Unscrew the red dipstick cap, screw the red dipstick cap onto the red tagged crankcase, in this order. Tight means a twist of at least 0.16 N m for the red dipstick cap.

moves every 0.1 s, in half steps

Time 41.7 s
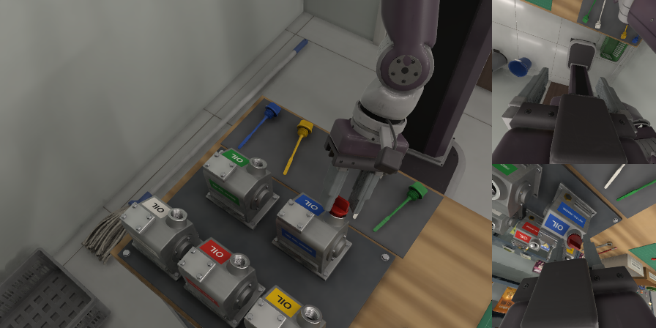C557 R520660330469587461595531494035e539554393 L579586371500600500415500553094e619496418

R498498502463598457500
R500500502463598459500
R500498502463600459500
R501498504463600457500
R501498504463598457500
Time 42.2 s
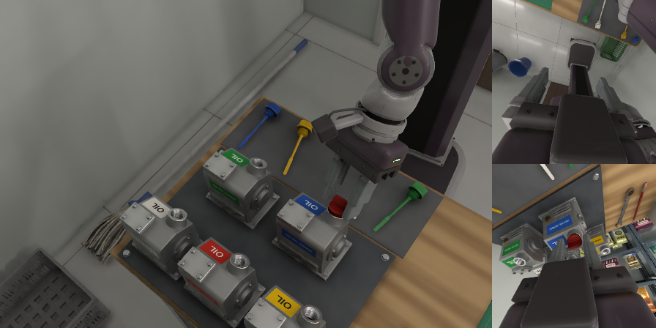C557 R520661330469587461561487422035e539554393 L579586371500600500415500553094e619497418

R500498502461598457500
R499498504466592461500
R499498504478558475500
Re499496494 Le500502498
R500498502
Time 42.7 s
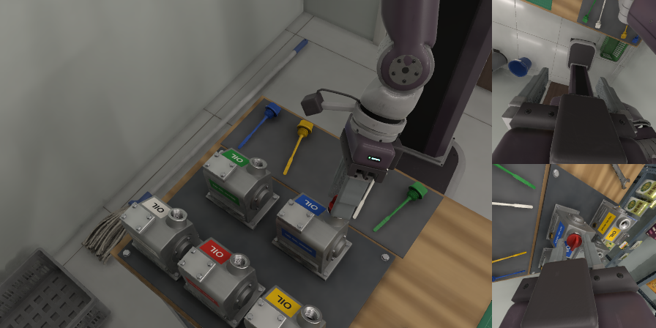C557 R520661330469586461498458409035e539554394 L579586371500600500415500553094e619497418

hold
R500498502500500500500
hold
hold
R503496504
R505496503500500500465
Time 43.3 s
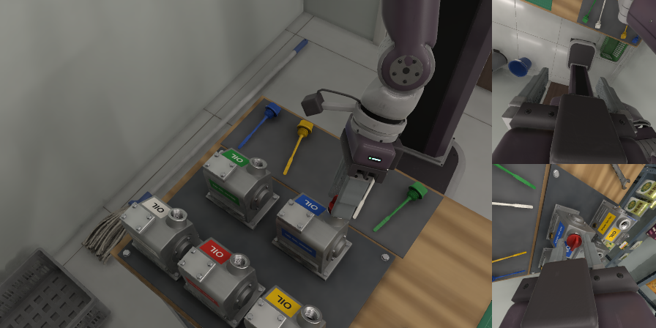C557 R521660330469587461498458409035e539554393 L579586371500600500415500553094e619497418

hold
hold
hold
R500498502503494504500
R500498502515460518500
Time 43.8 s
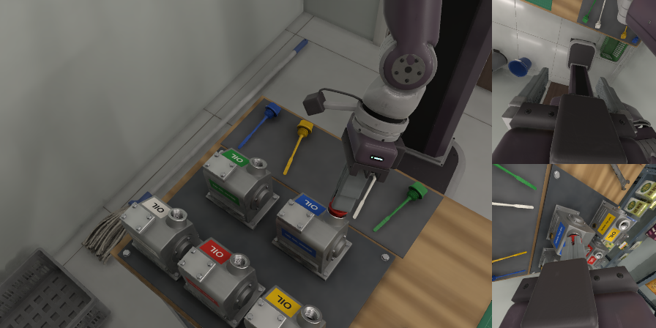C557 R521660330469586461500459409004e540553393 L579586371500600500415500553094e619497418

R500496502530422534500
R500496502537404541500
R500496502537402543500
R500496502537402541500
R500496502537402541500
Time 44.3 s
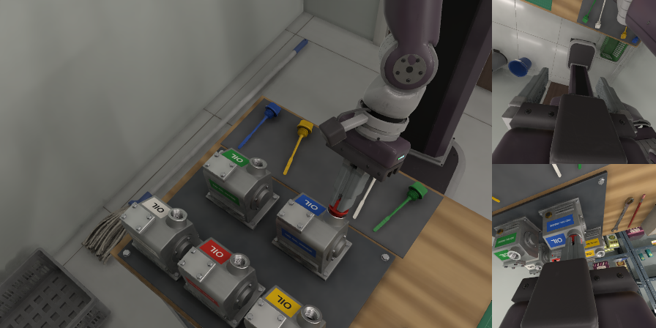C557 R521660331469587461577499436004e540553393 L579586371500600500415500553094e619497418

R500496500537402543500
R500496500537402543500
R500496500537402543500
R502498500537402543500
R502498500537402543500
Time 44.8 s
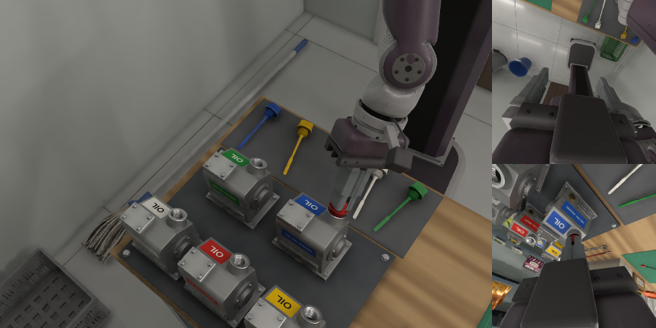C557 R521660331469586461587543525004e539553393 L579586371500600500415500553094e619497418

R502498500537402543500
R502498500537402543500
R502498500537402543500
R502498502537402543500
R502498502537402543500
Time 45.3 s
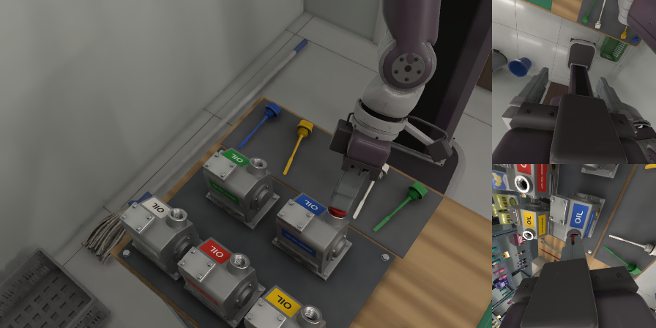C557 R521660331469587461511544589004e539553393 L579586371500600500415500553094e619497418

R502498502537402543500
R502498502537400543500
R502500502537400543500
R502500502537402543500
R502500502537402543500
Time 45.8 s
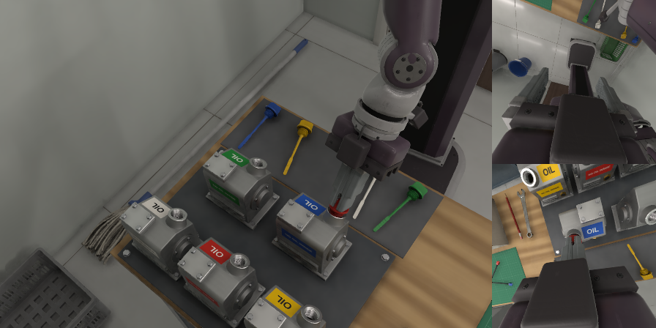C557 R521660330469586460430507571004e540553393 L579586371500600500415500553094e619497418

R503500504539402543500
R503500504539402543500
R503500504539402543500
R501500504539402543500
R501500504539402543500
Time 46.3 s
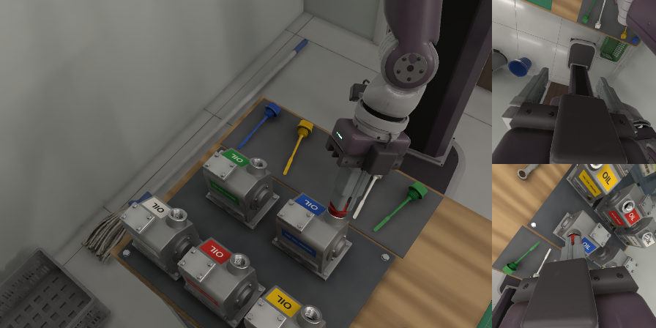C557 R521660330469586460413457475004e540552393 L579586371500600500415500553094e619497418

R501500504537402543500
R501500504534410539531
R500500502522442525500
hold
hold
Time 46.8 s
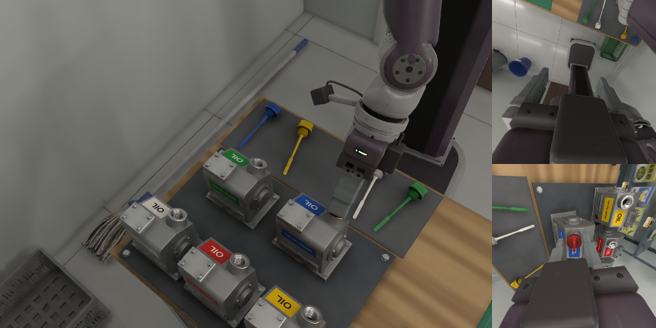C557 R521660330469587460460451423035e540553393 L579586371500600500415500553094e619497418

R501496504498506498500
R501496504485538484500
R499498504473572470500
R498498502468588462500
R500498502466592461500
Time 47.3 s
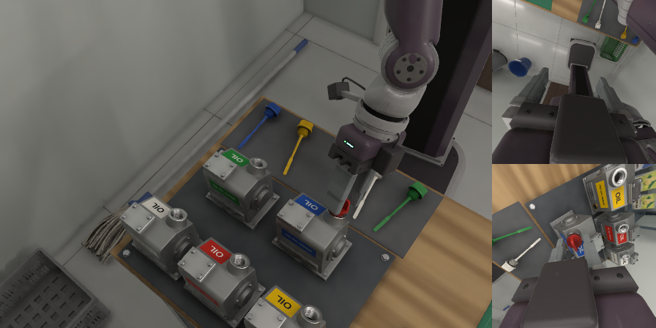C557 R521660331469587461424453456035e540552393 L579586371500600500415500553094e619497418

R500498502465592459500
R498498502465590459500
R499500504466590461500
R501498504466592461500
R501498504466592461500
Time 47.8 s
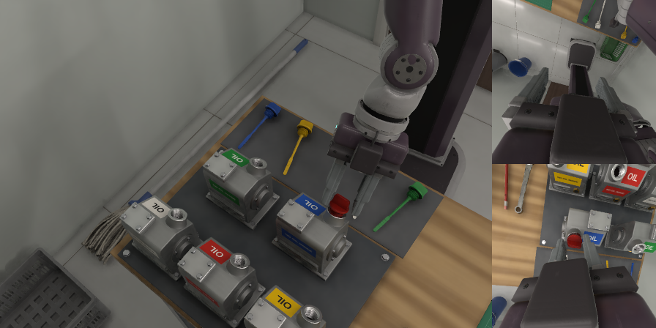C557 R521660331469587461410487543035e540553393 L579586371500600500415500553094e619497418

R500498502466590461500
R500498502466590461500
R500498502463592459500
R499498504463592459500
R499498504468584462500e499496496 Le500502498
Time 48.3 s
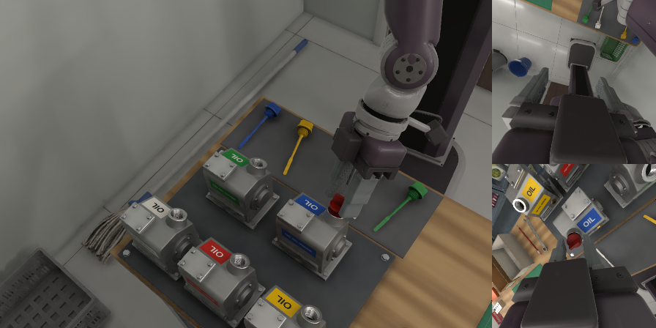C557 R521660331469586461476533591035e540553393 L579586371500600500415500553094e619497418

R500498502480552477500
R500498502493520491500
hold
hold
R500498502500500500465
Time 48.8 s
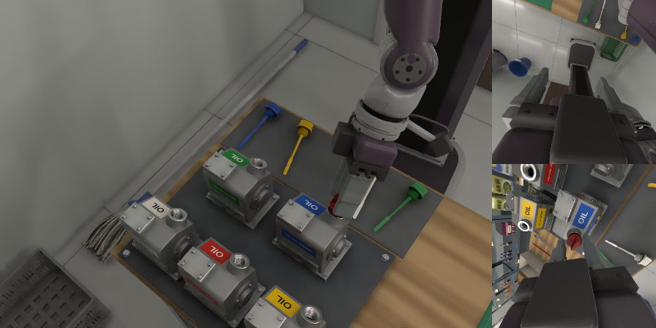C557 R521660330469587461502542591035e540552393 L579586371500600500415500553094e619497418

hold
hold
R500498502
R500498502503492504500
R500498502513462516500
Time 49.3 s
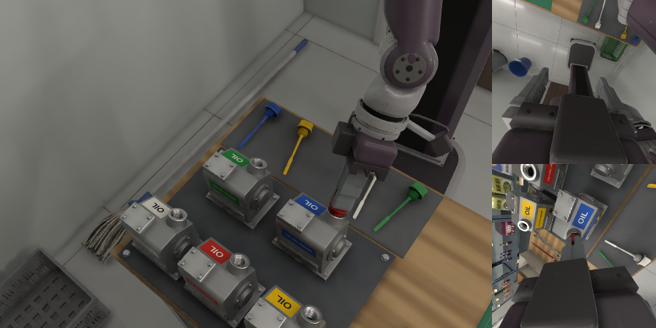C557 R521660331469587461502542591004e540552393 L579586371500600500415500553094e619497418

R500498502525430531500
R500498502532414538500
R500498502534412539500
R500498502534410539500
R500498502534410539500
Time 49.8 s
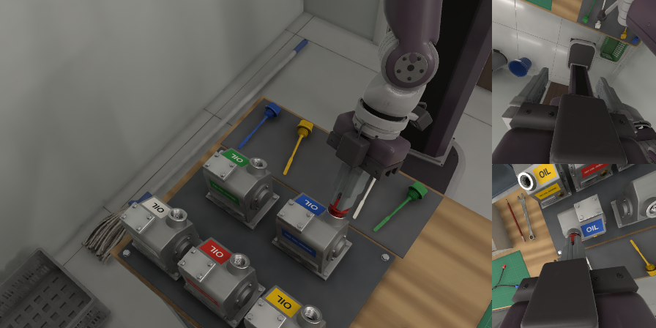C557 R521660331469586460435511575004e540552393 L579586371500600500415500553094e619497418

R500498502534410539500
R500498502534410539500
R500498502534412539500
R500498502534412539500
R500498500535412541500
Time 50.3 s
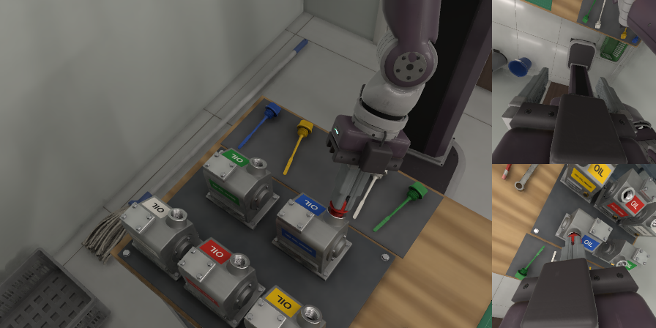C557 R521660331469586460407463492004e539552393 L579586371500600500415500553094e619497418

R500498500535410541500
R502498500535410541500
R502498502532414538500
R502496502525436529500
R503494504515460518500
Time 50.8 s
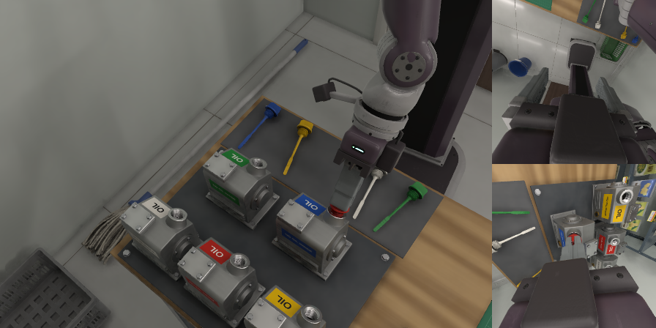C557 R521660331469587461453450427004e540552393 L579586371500600500415500553094e619497418

R503492504507482509500
R503494504
hold
hold
R501496504
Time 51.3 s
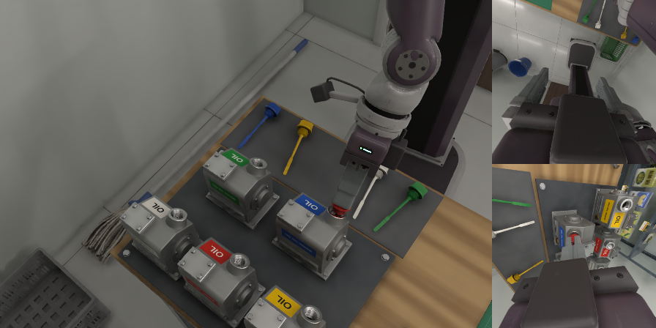C557 R521659331469587461465452420004e540551393 L579586371500600500415500553094e619497418

R503490506
R508474513
R514458522
R521442531500500500500
R524430535
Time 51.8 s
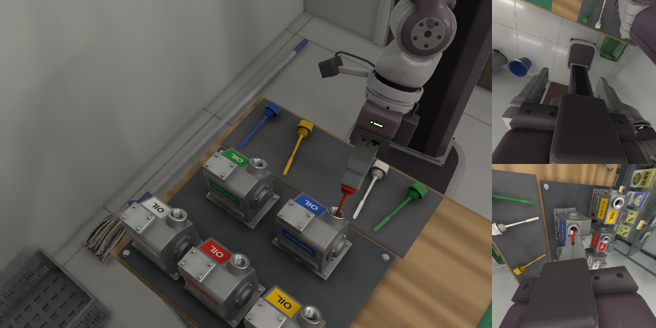C557 R524651334469586460465451420004e542543396 L579586371500600500415500553094e619497418

R526426538
R524426539
R519432533500504498500
R512442526497508496500
R498462514495516495500
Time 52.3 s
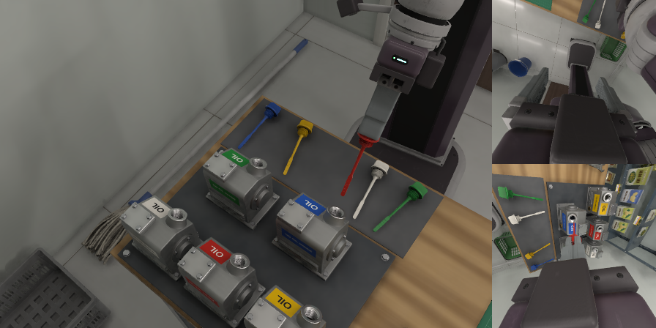C557 R530631343469586460462450422004e545526406 L579586371500600500415500553094e619497418

R484478502493524491500
R470492492490528487500
R466498487490530485500
R463500485488532486500
R463498485488532486500
